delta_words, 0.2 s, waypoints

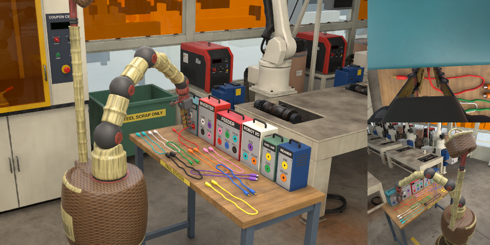R 34 893 2459, 16 98 9, 51 0 -86, 27. Base. Camera 958, 0 34 94, 100 -1 0

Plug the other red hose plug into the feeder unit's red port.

R left 16 up 39 near 4 ccw 5 B500500500
